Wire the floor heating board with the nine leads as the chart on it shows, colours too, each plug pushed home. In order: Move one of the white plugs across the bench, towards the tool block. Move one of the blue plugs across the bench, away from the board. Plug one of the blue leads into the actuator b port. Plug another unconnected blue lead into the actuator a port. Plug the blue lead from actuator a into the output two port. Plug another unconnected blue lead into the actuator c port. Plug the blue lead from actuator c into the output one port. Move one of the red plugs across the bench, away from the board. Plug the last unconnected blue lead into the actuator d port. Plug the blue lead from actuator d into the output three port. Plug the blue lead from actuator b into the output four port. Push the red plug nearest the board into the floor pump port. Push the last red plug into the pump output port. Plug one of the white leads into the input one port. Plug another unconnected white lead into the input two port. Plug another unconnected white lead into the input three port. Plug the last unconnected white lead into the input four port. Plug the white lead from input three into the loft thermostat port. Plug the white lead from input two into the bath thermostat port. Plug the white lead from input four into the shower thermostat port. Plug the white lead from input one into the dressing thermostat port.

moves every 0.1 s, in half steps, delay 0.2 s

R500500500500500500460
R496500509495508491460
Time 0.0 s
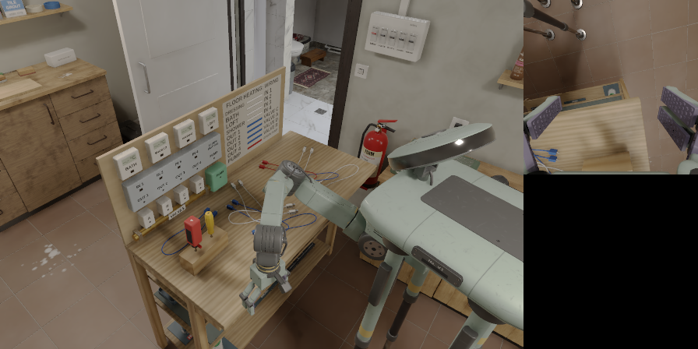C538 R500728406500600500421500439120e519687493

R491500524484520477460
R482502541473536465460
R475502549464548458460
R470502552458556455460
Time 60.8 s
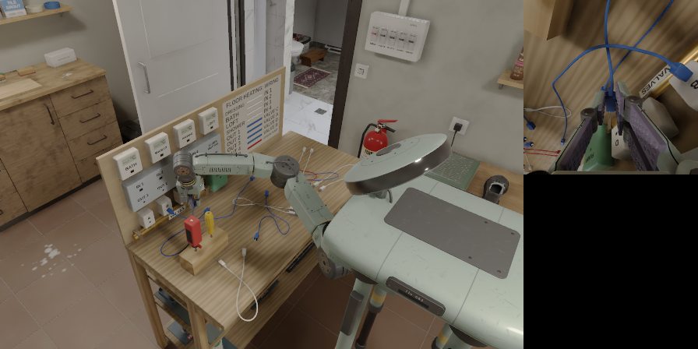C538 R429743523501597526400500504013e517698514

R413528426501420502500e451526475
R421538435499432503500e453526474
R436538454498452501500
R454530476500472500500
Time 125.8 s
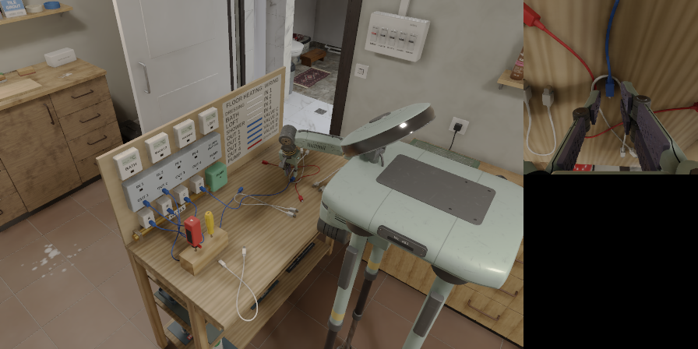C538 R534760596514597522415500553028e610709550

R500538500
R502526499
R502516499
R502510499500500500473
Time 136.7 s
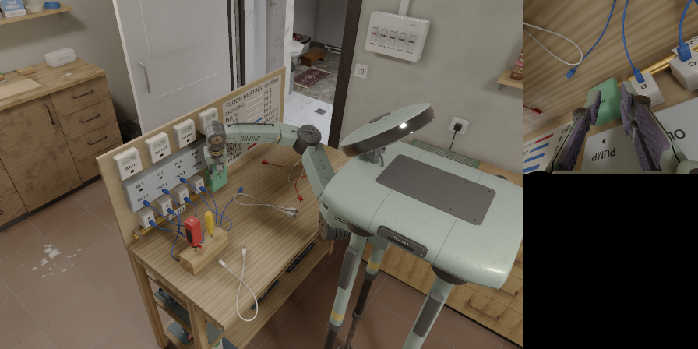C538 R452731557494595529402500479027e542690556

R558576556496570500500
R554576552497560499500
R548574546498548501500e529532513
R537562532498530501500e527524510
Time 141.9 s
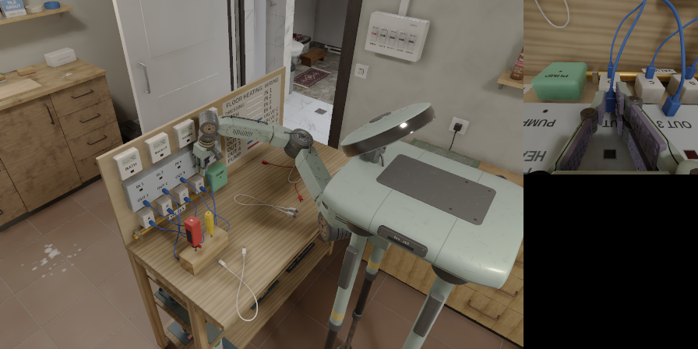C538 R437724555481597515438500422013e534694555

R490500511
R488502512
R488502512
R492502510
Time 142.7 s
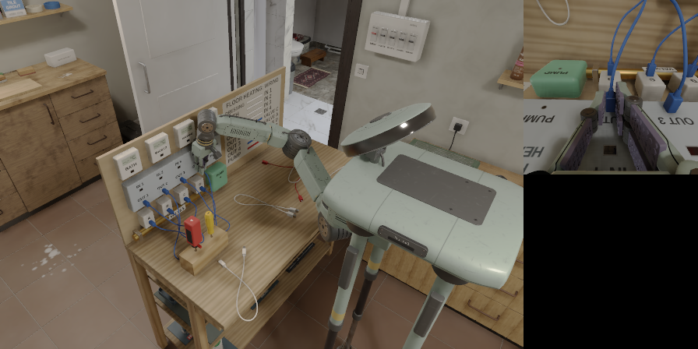C538 R436724556481597515438500422013e532695554

hold
hold
R497500499
R497500499500500500514
hold
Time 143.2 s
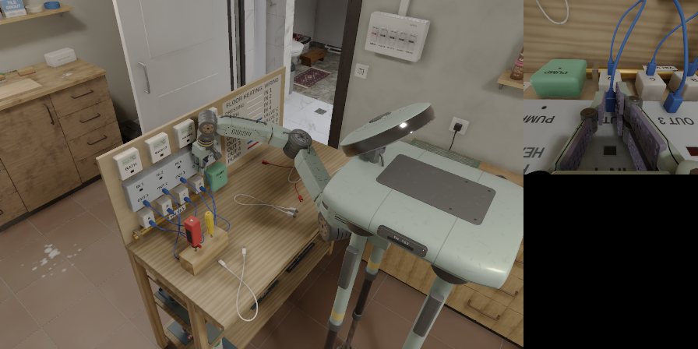C538 R436724556481597515437500422013e533695555

hold
hold
hold
hold
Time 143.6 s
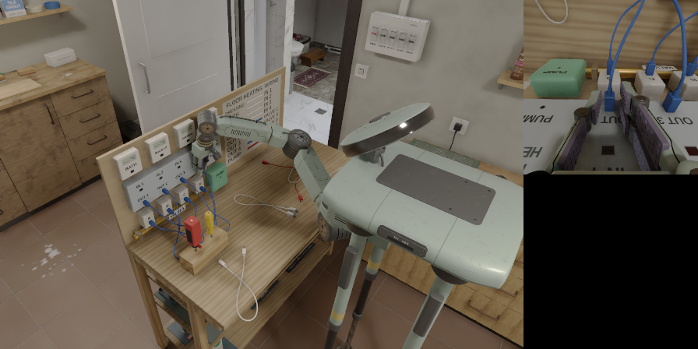C538 R436724555480597515437500422027e533695554

R503496501
R513476502e510482497
R527460507500498500500e522474499
R558468531e551488512
R583490558500496500500e579506524
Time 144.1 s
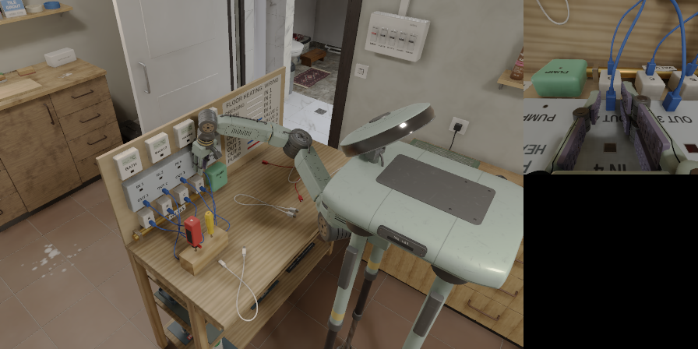C538 R438721556480597516437500422027e535691554

R594508577500494500500e590520527
R590518579500492500500e585526522
R587526581499492498500e582530517
R584534585499492498500e577534513
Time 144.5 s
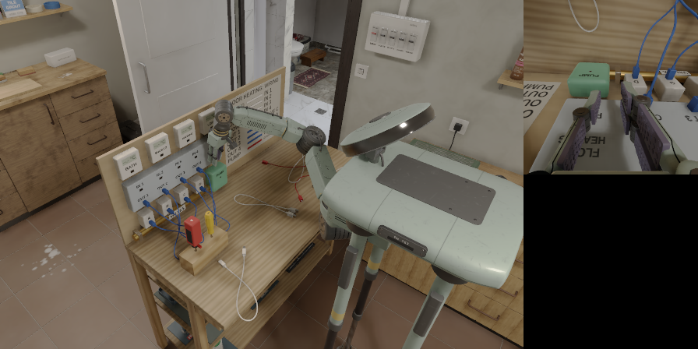C538 R453719567480597515440500420027e549693558

R577540585500492500500e572536509
R576544587500492500500e564538507
R571548586502490499500e553538504
R566552586502490499500e545536502
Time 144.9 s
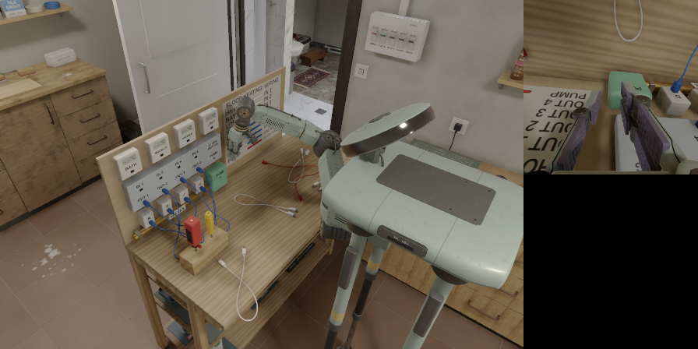C538 R471726585478597514445500416027e567701562

R565552587500492500500e539536500
R568556588500492500500e537538499
R563558584502492499500e525534499
R563562584502494499500e521532500
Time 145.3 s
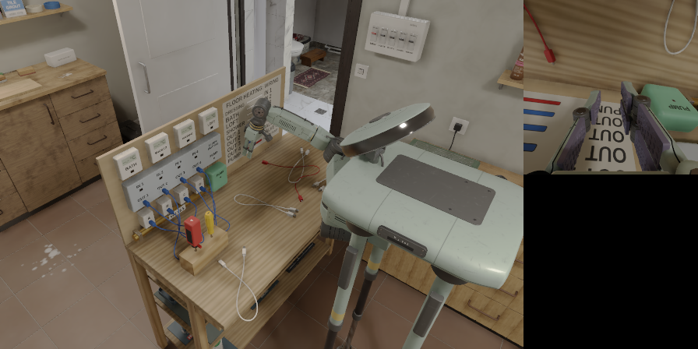C538 R486737605478597512451499413027e577709562

R558562580501494502500e516532500
R555564570501494502500
R543560554
R526546533502498499500
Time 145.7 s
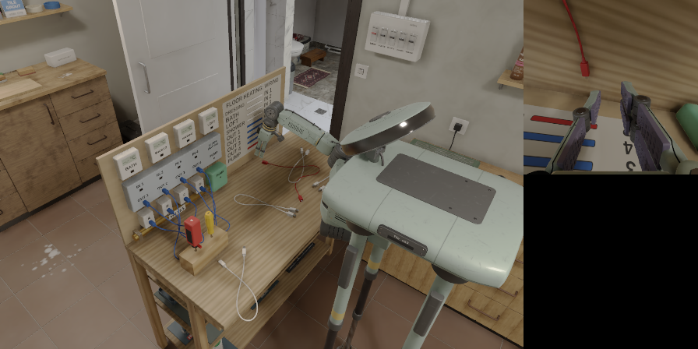C538 R502752625476597510457499410027e582719562

R511524515
hold
hold
hold
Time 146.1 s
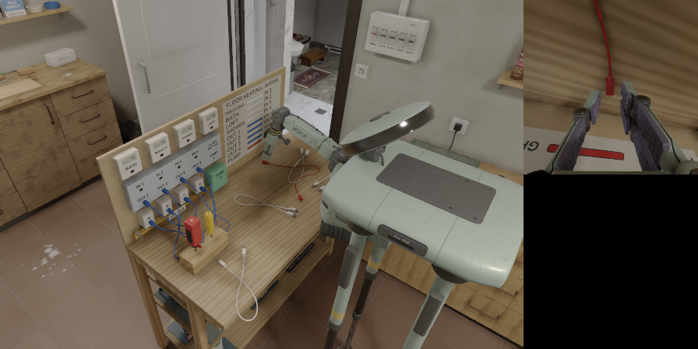C538 R507760632476597510459499409027e582722562

R499520498
R499540498
R499540498
R500526500
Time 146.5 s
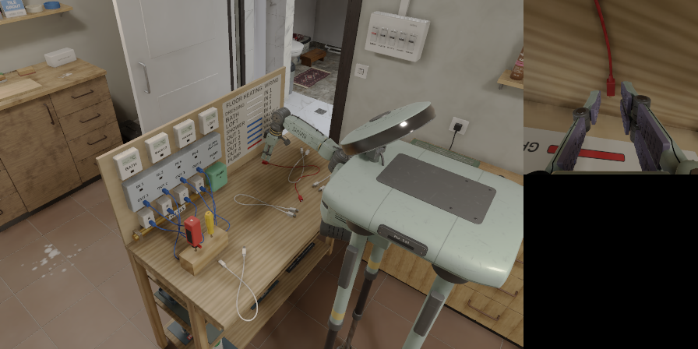C538 R507762632476597511459500409027e583723562

R500516500e503500501
R500510500500500500473e501496502
hold
hold
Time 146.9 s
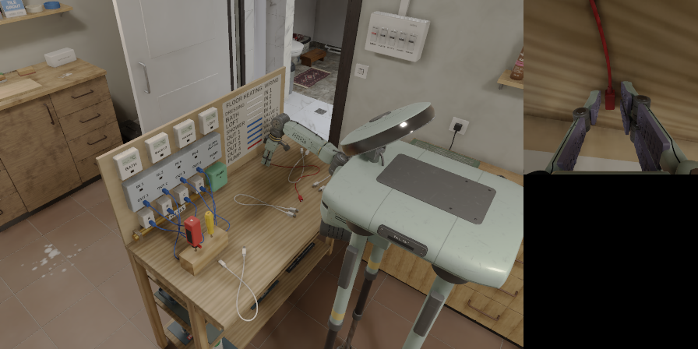C538 R507769632477597511459500409027e584726562

hold
hold
hold
R500498500
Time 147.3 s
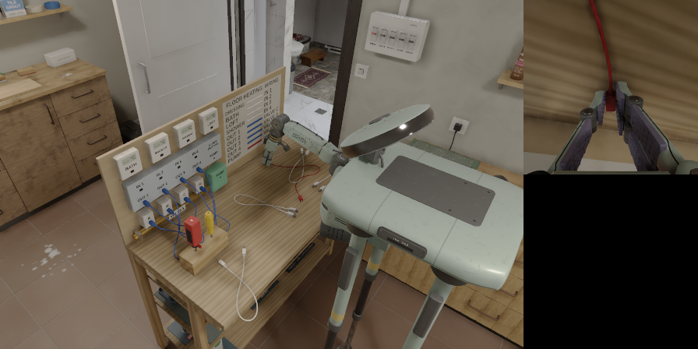C538 R507769632476597510459500409014e584726562

R496476498
R492452491
R476436467500504500500
R457436442500506500500
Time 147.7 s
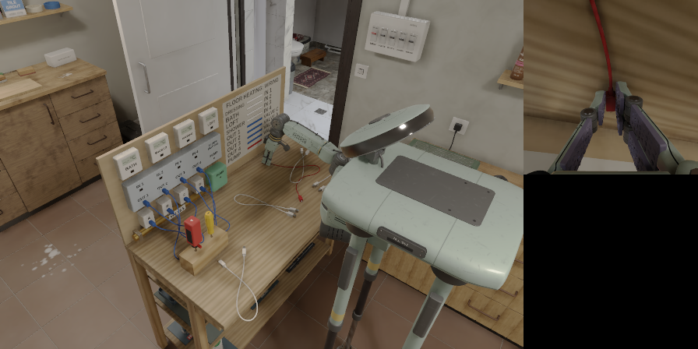C538 R506766631476597511458500409013e583724562

R448448424500508500500e498474501
R446462411500510500500e498478501
R446474407498512501500e496480500
R444486403497514499500
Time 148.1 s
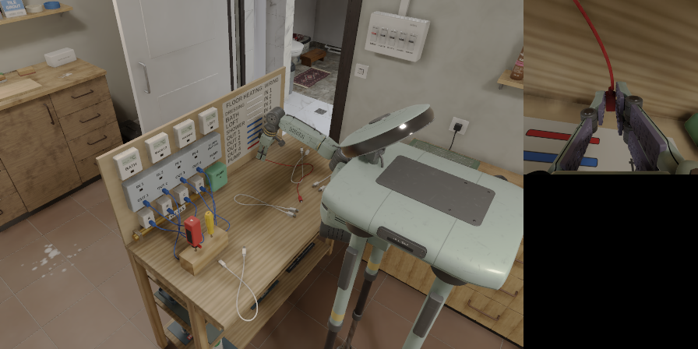C538 R498754620477596512455501411013e583720562

R442494404497514499500
R437496405498514501500
R435500408498514501500e465488507
R429502410498512501500e451484508
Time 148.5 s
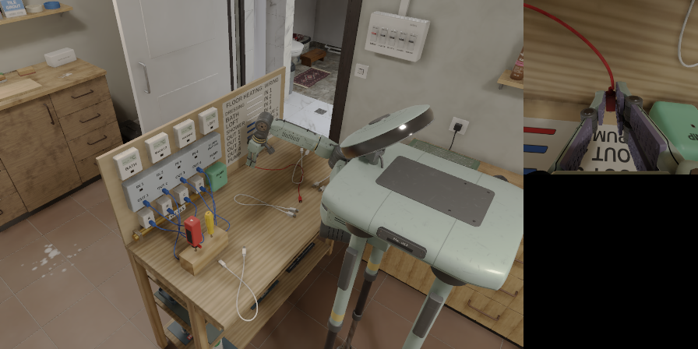C538 R486750599479597515446501416013e581717562

R427502418500510500500e441484506
R429506430500508500500
R440504452
R454504473498502501500
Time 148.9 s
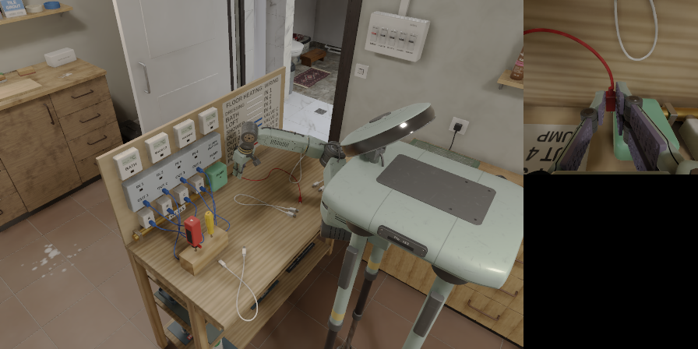C538 R471750579480597517438501422013e571714564

R477502488
R493502495
hold
hold
